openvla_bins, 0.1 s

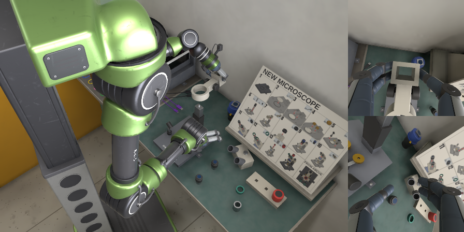R 148 100 1370, 60 8 79, 74 -42 -52, 50, tips 0 -34 145, 12 33 146, -12 33 146. L 190 -171 1456, 40 40 82, 67 49 -56, 42, tips 0 29 144, 12 -30 146, -12 -30 147. Base. Camera 1991, 0 -63 -78

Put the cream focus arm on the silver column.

128 131 127 135 136 160 102 128 128 128 128 128 128 128 128 128 116 140 115 132 126 128 55 128 128 128 128 128 128 128 128 128 128 128 128
